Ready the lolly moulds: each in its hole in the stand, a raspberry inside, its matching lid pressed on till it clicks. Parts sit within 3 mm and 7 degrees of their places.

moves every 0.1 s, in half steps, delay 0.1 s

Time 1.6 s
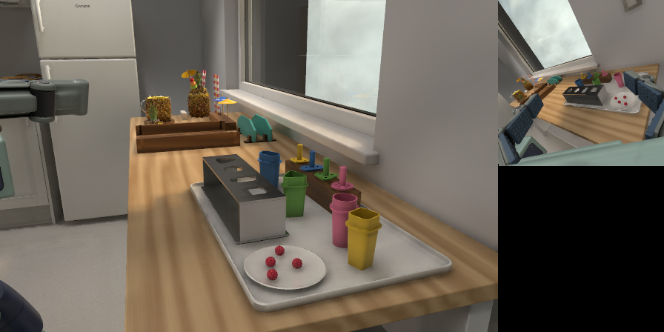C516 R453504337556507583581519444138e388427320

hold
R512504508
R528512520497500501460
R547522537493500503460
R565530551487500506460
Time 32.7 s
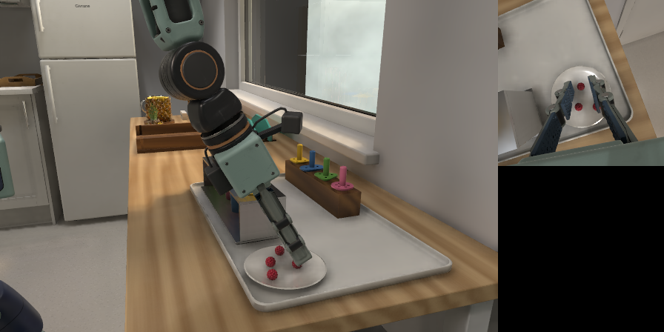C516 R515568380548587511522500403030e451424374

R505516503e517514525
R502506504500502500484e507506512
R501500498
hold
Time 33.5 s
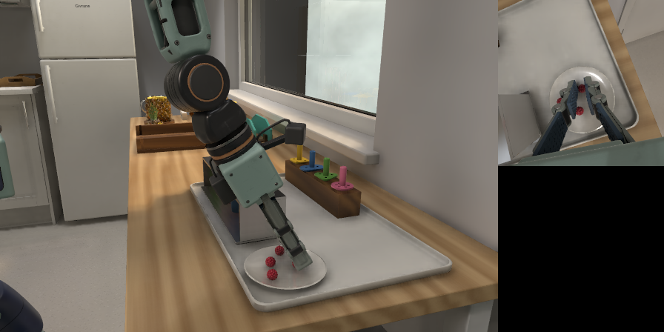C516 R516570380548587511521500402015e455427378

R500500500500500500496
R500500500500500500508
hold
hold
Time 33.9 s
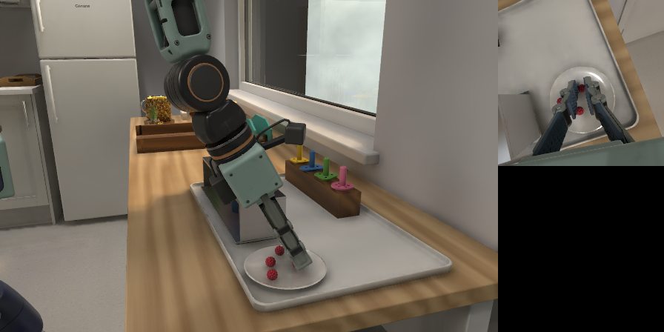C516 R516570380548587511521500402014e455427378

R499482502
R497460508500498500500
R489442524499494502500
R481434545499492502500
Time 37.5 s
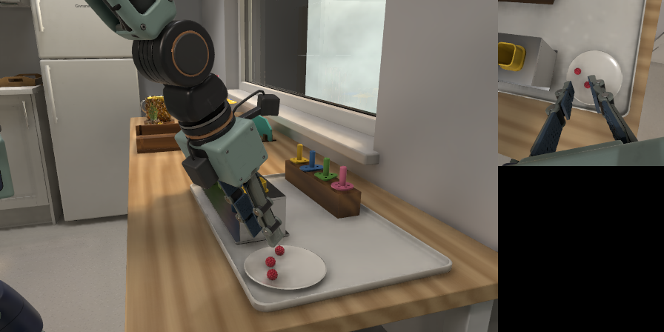C516 R504562380535588533568500427030e430436323

R499508497
hold
hold
R506512502
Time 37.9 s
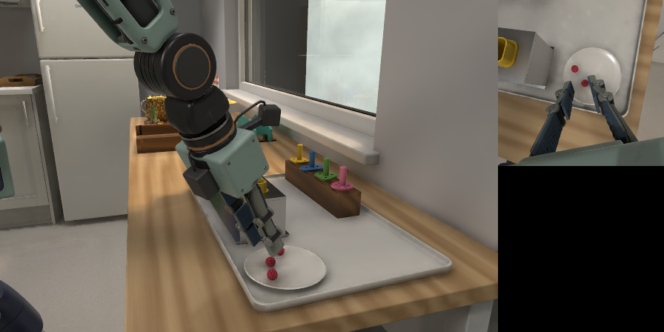C516 R504564380535588533569500427030e432439323

R511526502
R514530504
R510526504
R506514502498500499500
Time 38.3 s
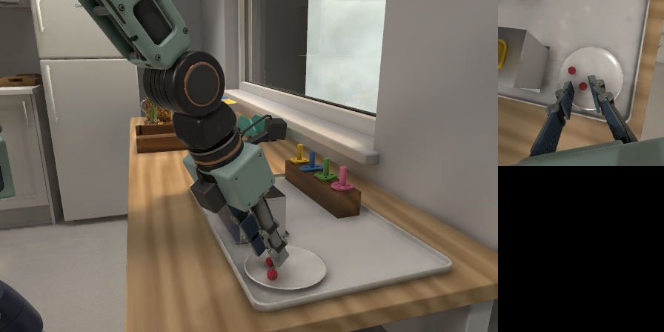C516 R506569380535588533568500427030e436440324

R503506499498500499484
hold
R500498500
hold
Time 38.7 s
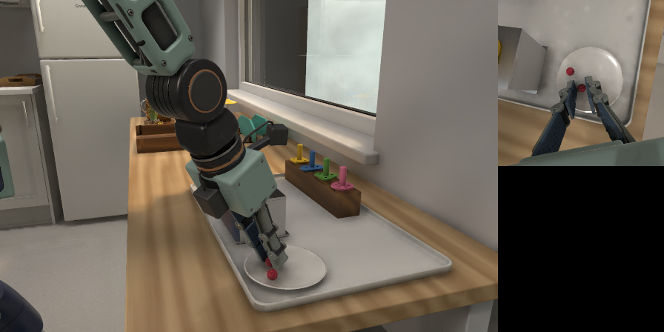C516 R507570380535588533569500427015e439440327

hold
hold
R502478501
R500452504
R496428517
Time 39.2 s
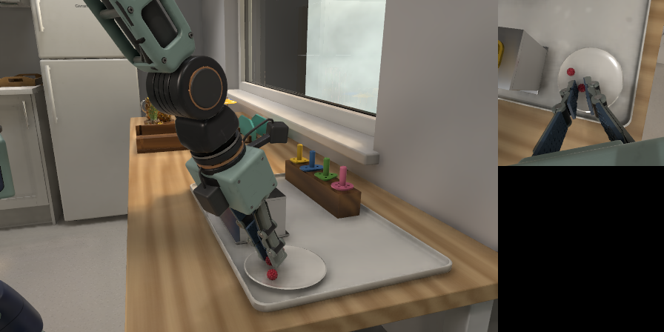C516 R507568381535588532569499427015e438440326

R494416536502498501500
R489422559
R483436575500496500500
R483452591
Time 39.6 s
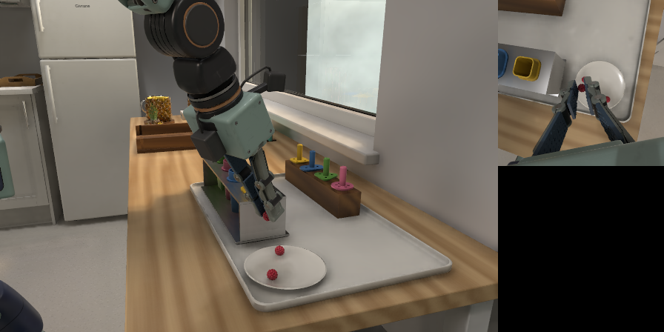C516 R505552387535588533569500428015e429433326

R480466594
R479478600503496499500
R477486599
R479492600502496501500
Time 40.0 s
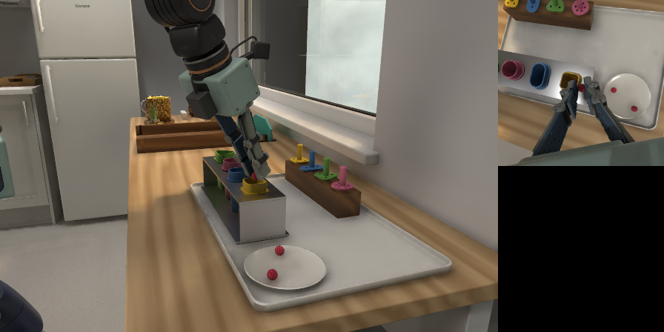C516 R501544408534588533571499429015e431422342

R479500593
R484514570
R489520543
R496514521
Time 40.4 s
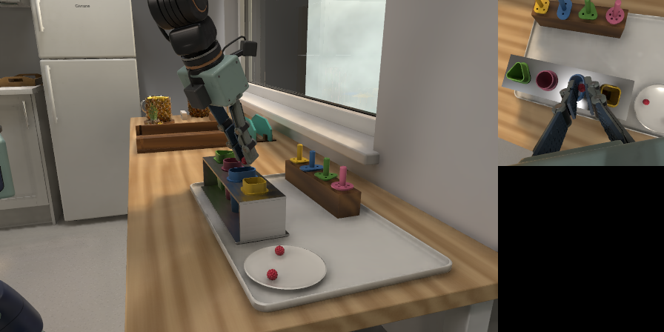C516 R496545427533588534572500430015e436415364

R498504506498500499500
hold
R500500500
hold
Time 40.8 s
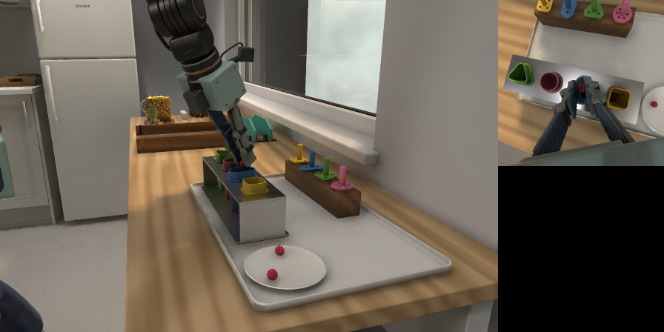C516 R495546430533588534572500431015e436413372

R501502498
R496508500
R496510500500498500509
R497506501
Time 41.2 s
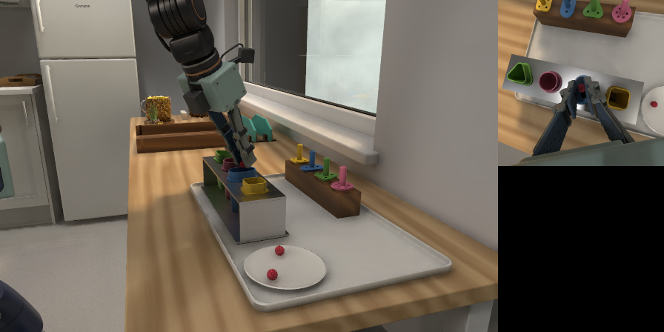C516 R495547430533588534572500431015e436413374

hold
hold
hold
hold
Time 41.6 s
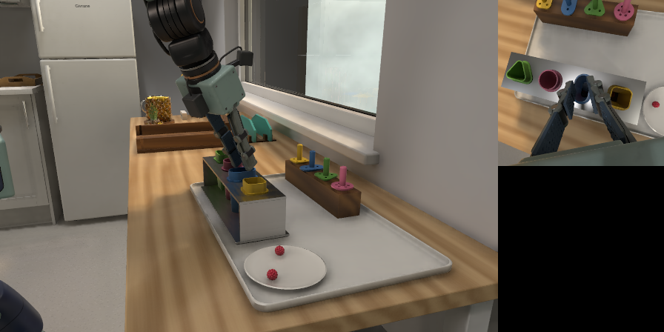C516 R495548430533588535573500431024e436413375

R500482496
R502464494502502501500e486506425
R511460471501504503500e483512411
R520474442498504503500e487524397
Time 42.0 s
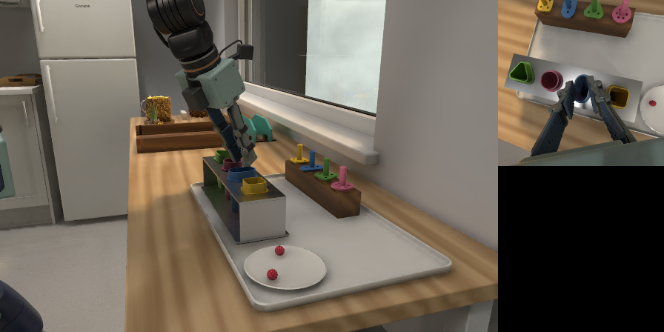C516 R495544429533588534572500430024e435414367

R530494412497504505500e491534395
R532516397497506505500e499540409
R532534397495506504500
R532542402494506506500
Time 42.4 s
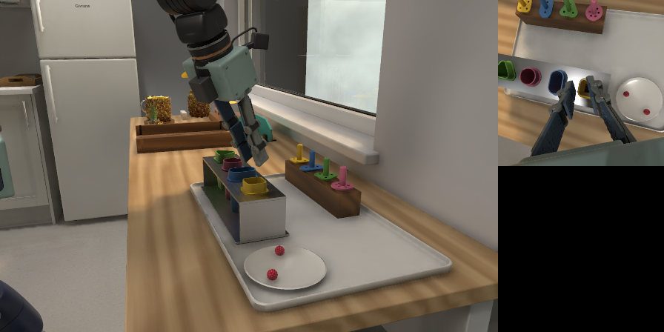C516 R501542412531590531569500428024e433420346

R529552407494508506500
R524568421494508506500
R517574444495506504500
R509568470496504502500
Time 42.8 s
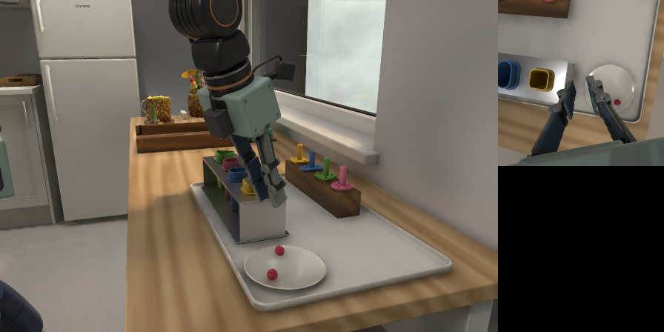C516 R507553392529592526566501424024e436430335

R503546488
hold
R500502500
hold
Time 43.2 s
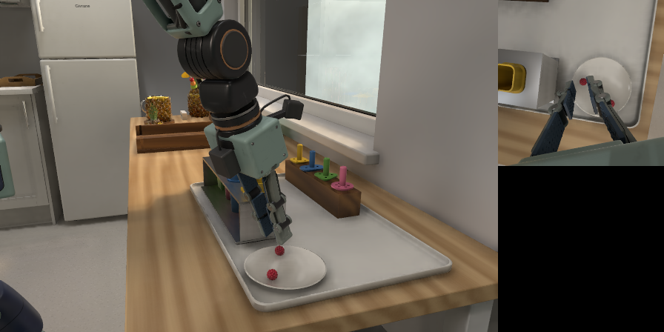C516 R509564388528593524564501423024e442435335

hold
R506514502500500500497
R511528505498500499497
R512530508
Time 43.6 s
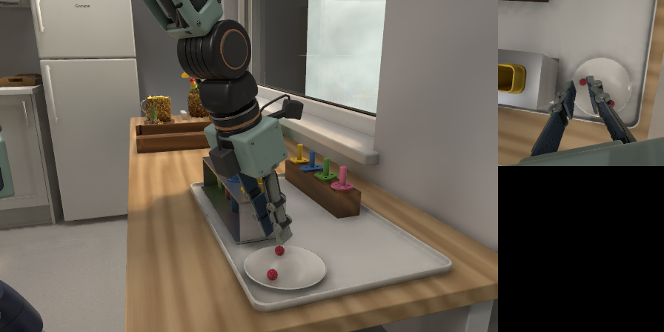C516 R509565388529593524564500423021e444435336

R510524506
R506516502
R503508499500502500493
R500500500
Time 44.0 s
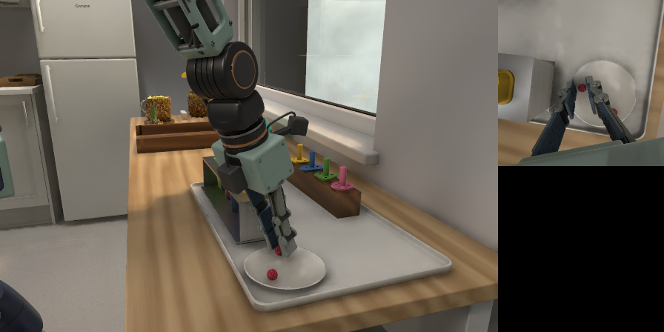C516 R511570390529593524564500423021e449437340

hold
R500498500
hold
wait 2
R499476502
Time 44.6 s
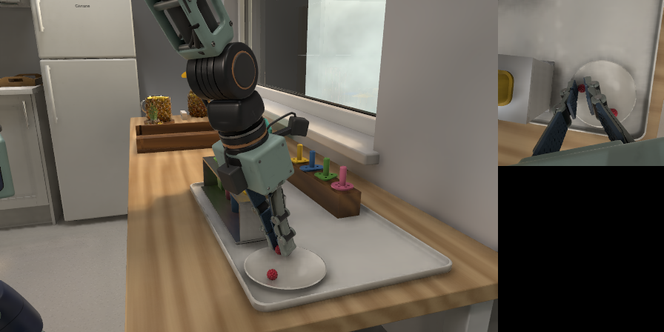C516 R511570390529593523564500423015e449436341

R498450506
R495424516
R492410531
R484410551
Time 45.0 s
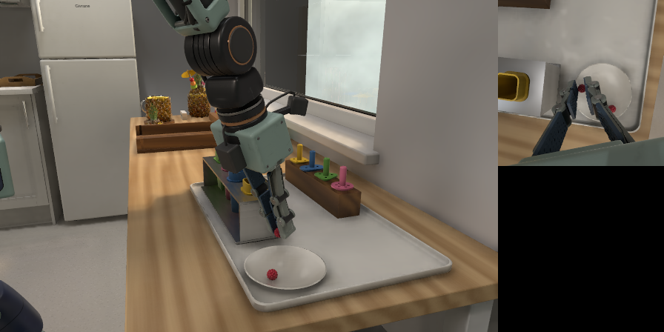C516 R511561391529593523564499423015e443432339

R475426569
R471442586502500501500
R469458594
R467472597
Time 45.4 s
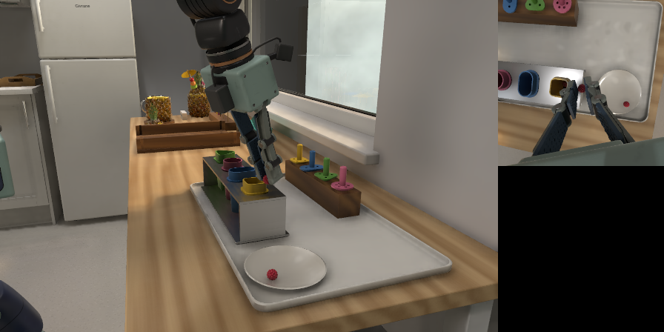C516 R506544405529593523564499423015e436422346

R463480602
R465488603
R464496601
R465508596
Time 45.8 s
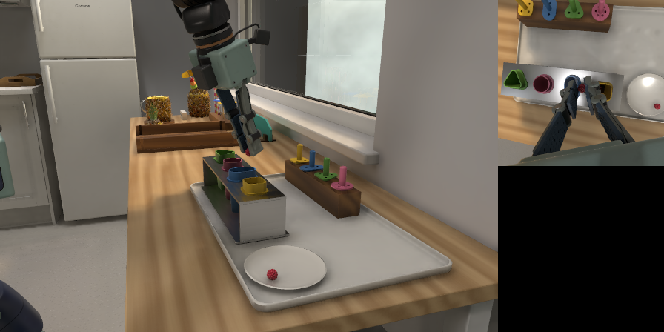C516 R498539427529593523564499423015e436416362

R466520590
R478532564
R487536535499500502500
R495524511
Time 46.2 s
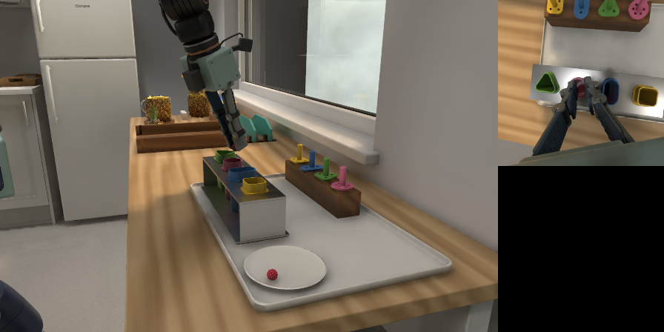C516 R491543446529593524564500423015e440415378

R499508502
hold
hold
R497506501
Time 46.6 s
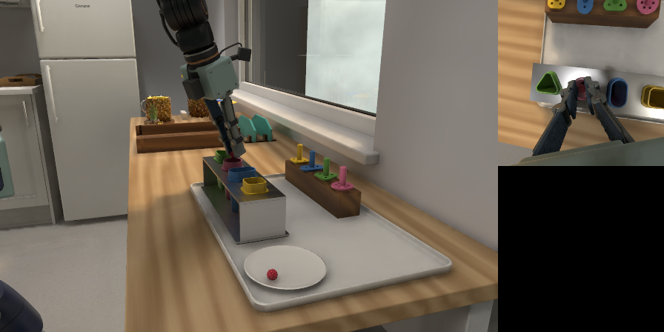C516 R491546447528593523563500423015e442416381

R494510498501500498509
hold
hold
R500500500
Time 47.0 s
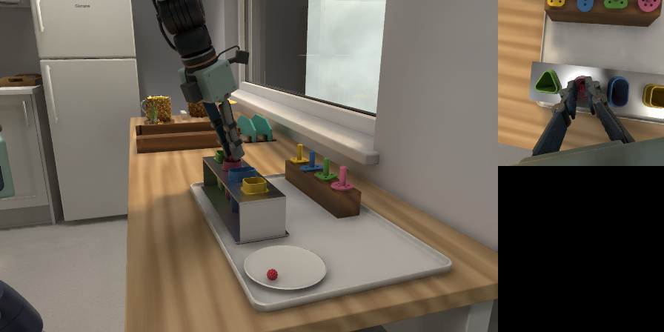C516 R490548447529593524563500423021e441415383

hold
hold
hold
hold
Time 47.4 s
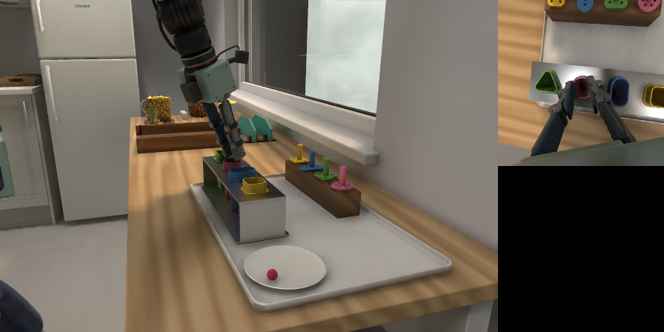C516 R490548447529593524563500423024e441415383

R502480497
R504460486
R508454453501500498500
R513466423502500497500
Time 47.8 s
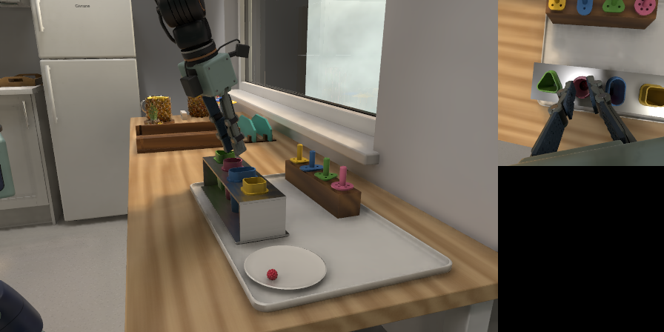C516 R490543446529593524563500423024e439414379

R517486406504500498500
R519506403504500498500
R520520401504500498500
R518524400502500497500
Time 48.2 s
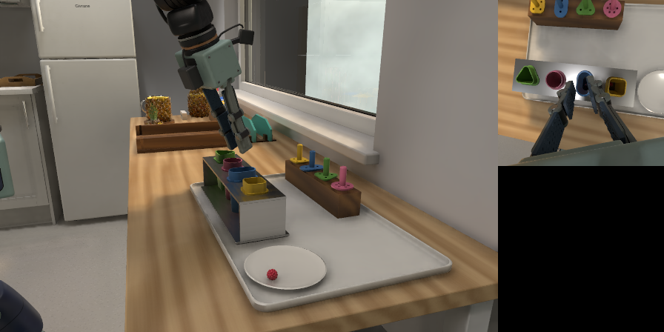C516 R494540427531592525564500423024e432412364

R517528399502500497500
R517528402503502495500
R517530402
R517532402502500497500
